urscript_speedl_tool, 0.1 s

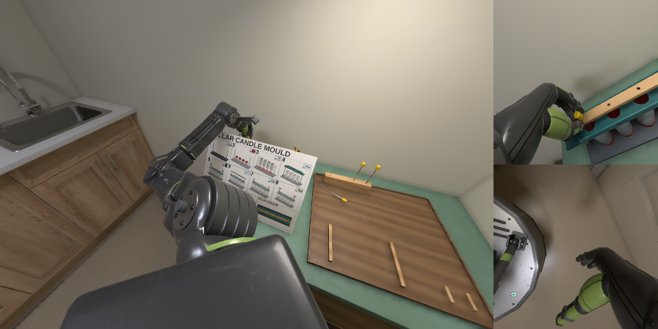R 197 990 -372, -74 67 1, 67 74 -8, 96, tips 15 -12 123, 21 106 124, 4 106 125, -13 107 122, -28 104 102. L 3 432 669, 13 99 11, -36 15 -92, 3, tips 14 -37 124, 25 -60 126, 6 -50 125, -10 -43 56, -22 -41 51. Base. Head 73 42. Camera 1428, 0 67 74, 100 0 0

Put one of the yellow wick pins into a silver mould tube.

speedl(in_tool([0.000, 0.000, 0.000, 0.00, 0.00, 0.00]), a=5) # right
rq_move(0) # right
set_thumb([0.000, 0.000, 0.000]) # right
set_index([0.000, 0.000, 0.000]) # right
set_middle([0.000, 0.000, 0.000]) # right
set_ring([0.000, 0.000, 0.000]) # right
set_little([0.000, 0.000, 0.000]) # right
speedl(in_tool([-0.002, -0.007, -0.013, 0.00, 0.00, 0.00]), a=5) # left
rq_move(230) # left
set_thumb([0.000, 0.023, 0.001]) # left
set_index([-0.007, -0.029, 0.002]) # left
set_middle([0.000, -0.031, 0.003]) # left
set_ring([0.000, 0.000, 0.000]) # left
set_little([0.000, 0.000, 0.000]) # left
set_base([0.000, 0.000, 0.00])
set_head([0.00, 0.00])
